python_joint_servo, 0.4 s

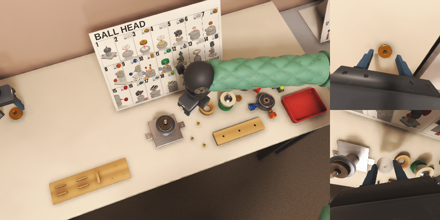R joints 97 42 -90 122 97 -91 48, 626 -87 68, 0 0 -100, 53 -85 0, 44. L joints 103 66 -102 95 95 -89 33, 786 519 46, 0 0 -100, -8 100 0, 63. Torso joints 464. Camera 295 99 950, 36 -10 -93, -26 -97 0
right.servo_j([1.692, 0.727, -1.567, 2.125, 1.688, -1.594, 0.846])
right.gripper.move(0.044)
left.servo_j([1.801, 1.151, -1.783, 1.657, 1.655, -1.553, 0.577])
left.gripper.move(0.063)
torso.move(0.464)

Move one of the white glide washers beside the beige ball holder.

right.servo_j([1.708, 0.713, -1.590, 2.061, 1.688, -1.579, 1.084])
right.gripper.move(0.041)
left.servo_j([1.805, 1.151, -1.781, 1.657, 1.657, -1.557, 0.576])
torso.move(0.461)
